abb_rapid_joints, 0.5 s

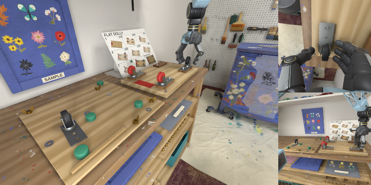R joints 52 47 -8 88 10 49 -55, 472 -591 81, 0 3 -100, 99 -14 0, 63, tips 0 -44 176, 30 41 178, 0 42 178, -30 41 178. Torso joints 497. Base. Camera 357 304 321, 42 -77 -48, -89 -46 -4
MoveAbsJ [51.6,46.7,-7.9,87.9,9.9,48.6,-55.5], vmax, fine, tool0;
g_MoveTo 63.2;
Set_thumb [0.0,-44.1,175.9];
Set_index [30.3,40.7,178.0];
Set_middle [0.0,42.4,178.2];
Set_ring [-30.3,40.6,177.5];
Set_torso [497.4];
Set_base [0.0,0.0,0.0];

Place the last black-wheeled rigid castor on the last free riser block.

MoveAbsJ [48.9,41.1,-8.8,90.2,9.2,52.0,-56.4], vmax, fine, tool0;
g_MoveTo 60.2;
Set_thumb [0.0,-43.4,175.9];
Set_index [30.3,41.3,177.3];
Set_middle [0.0,40.9,178.2];
